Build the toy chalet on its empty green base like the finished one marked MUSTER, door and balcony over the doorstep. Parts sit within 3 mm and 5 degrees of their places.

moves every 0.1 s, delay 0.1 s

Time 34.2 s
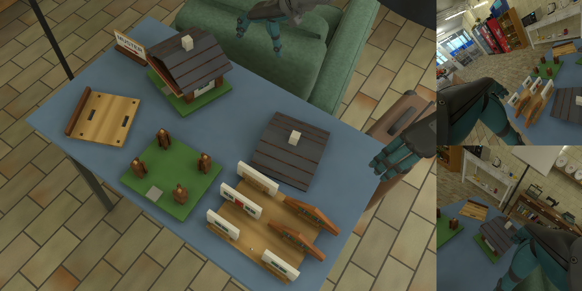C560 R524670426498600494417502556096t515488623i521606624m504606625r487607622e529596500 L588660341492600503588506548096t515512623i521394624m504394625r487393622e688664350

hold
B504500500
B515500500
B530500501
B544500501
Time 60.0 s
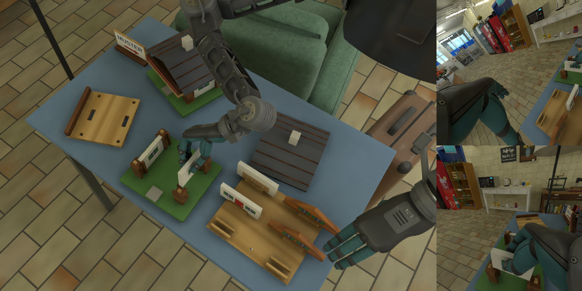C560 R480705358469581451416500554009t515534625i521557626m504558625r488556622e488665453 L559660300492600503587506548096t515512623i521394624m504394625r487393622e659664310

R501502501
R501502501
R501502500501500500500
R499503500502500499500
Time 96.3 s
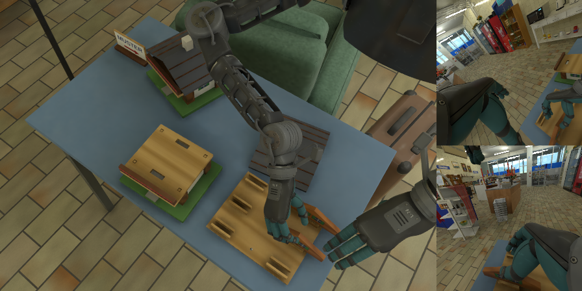C560 R546710318552577463440501420034t515522625i521571625m504571625r488572621e492667435 L559660300492600503587506548096t515512623i521394624m504394625r487393622e659663310

R506504499499500500500
hold
hold
hold
R500507500t500506500i500496500m500495500r500496500
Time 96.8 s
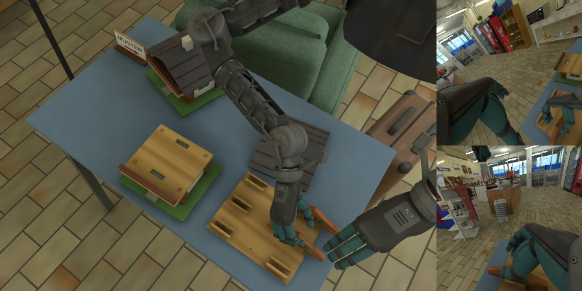C560 R548711317552577462440500420034t515522625i521571625m504571625r488572621e493668435 L559660300492600503587506548096t515512623i521394624m504394625r487393622e659664310

R500514500
R500519500m500495500
R500520500t500505500i500496500m500495500r500496500
R500519500t500505500i500496500m500495500r500496500
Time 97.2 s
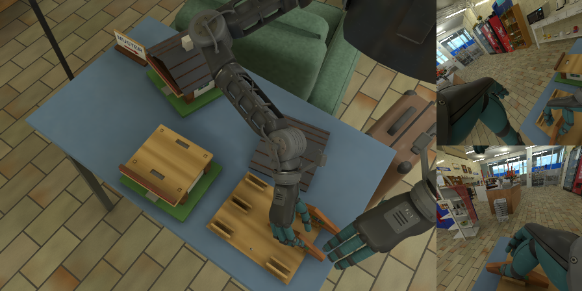C560 R548716317552577462440500420024t515528625i521568625m504566625r488568621e494672435 L559660300492600503587506548096t515512623i521394624m504394625r487393622e659664310

R500516500i500496500m500495500
R500512500t500505500i500496500m500495500r500496500
R500509500t500505500i500496500m500495500r500496500
Rt500505500i500496500m500495500
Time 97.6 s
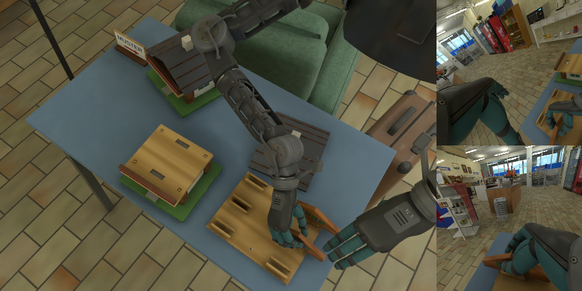C560 R548723317552577462440500420013t515533625i521563625m504560626r488563621e495675435 L559660300492600503587506548096t515512623i521394624m504394625r487393622e659663310

R500502500t499500500i500496501m500499500r500496500
Ri500496500r500496500
Ri500495500r500496500
R500500500t500503499i500498499m500498499r500494500
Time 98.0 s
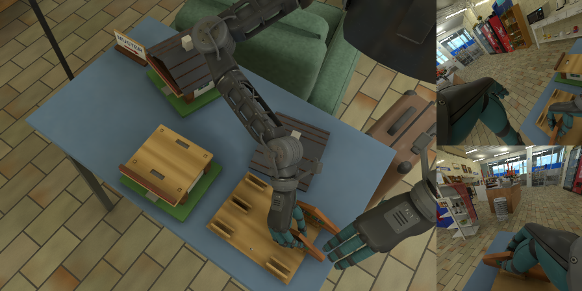C560 R548723317552577462440500420010t515533625i521558626m504559626r488558621e495675435 L559660300492600503587506548096t515512623i521394624m504394625r487393622e659664310

Rt501508498i500497499m500497499r500496500
R500499500r500499500
R500494501500500499500r500499499e497493499
R500486501r500498499
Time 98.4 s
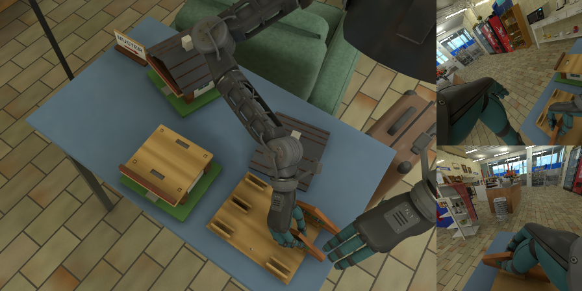C560 R548723317552577462440500420009t515534625i521558626m504558625r487557622e495675435 L559660300492600503587506548096t515512623i521394624m504394625r487393622e659664310

R496476501r500498499
R491470504
R479468509500499500500
R466471514499499499500
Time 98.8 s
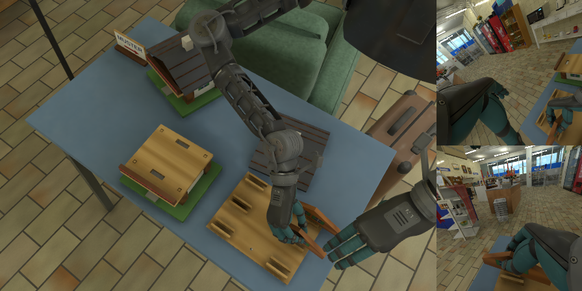C560 R546713319552576462441501420008t516534625i521558626m504558625r487556622e491668438 L559660300492600503587506548096t515512623i521394624m504394625r487393622e659664310

R457475518499499499500e484474533
R453480520500499499500
R452485520500498499500
R451488520
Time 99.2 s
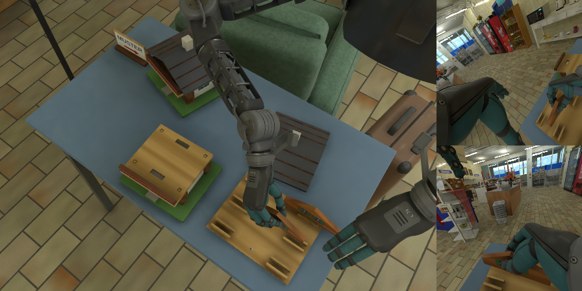C560 R528703326554575462442501419008t516534625i521558626m504558625r487556622e486658452 L559660300492600503587506548096t515512623i521394624m504394625r487393622e659664310

R450490520499499499500
R449492520t499506498
R449494521499499499500
R450494521e500492525
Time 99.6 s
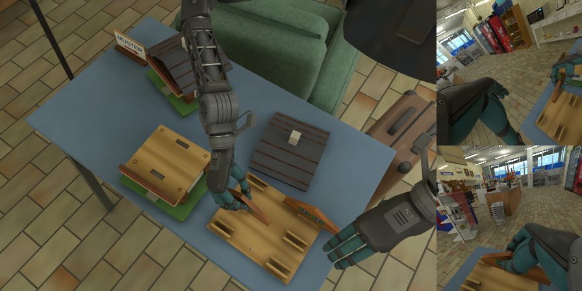C560 R510700334555574462443500418008t516534625i521558626m504558625r487556622e485654462 L559660300492600503587506548096t515512623i521394624m504394625r487393622e659664310

R450496521e501495521
R450497521500499500500e501497516
R450499521500498499500
R450498520
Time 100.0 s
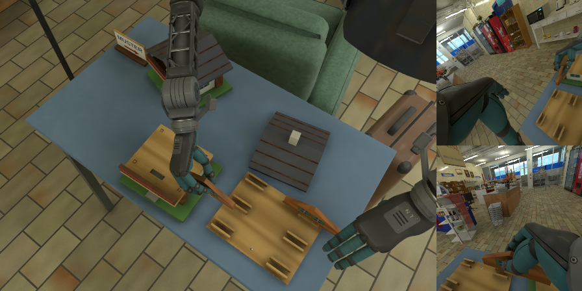C560 R487698344556573462444500417008t515534625i521558626m504558625r487556622e485652472 L559660300492600503587506548096t515512623i521394624m504394625r487393622e659664310

R452500520499499499500
R454501519
R461503516499499499500
R469503513
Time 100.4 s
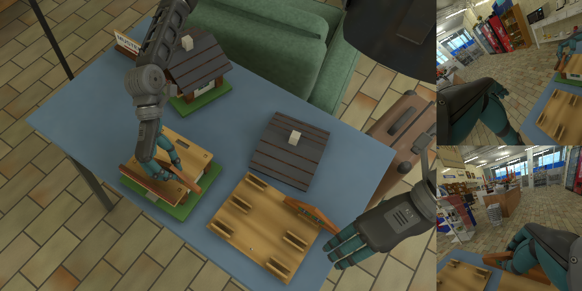C560 R467698353558572462445500416008t515534625i521558626m504558625r487556622e486654474 L559660300492600503587506548096t515512623i521394624m504394625r487393622e659664310

R479503509500499500500
R487503506
R494503502
hold
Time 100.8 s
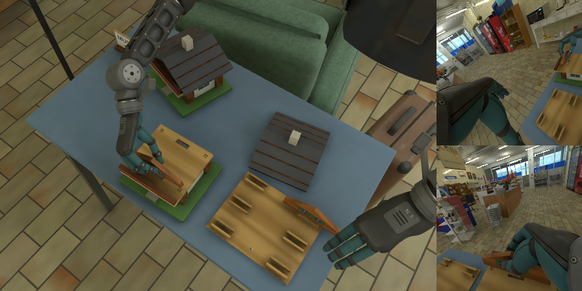C560 R459699356559572462446500416008t515534625i521558626m504558625r487556622e486656473 L559660300492600503587506548096t515512623i521394624m504394625r487393622e659664310

hold
hold
R500502501498499502500
R500504501496498504500
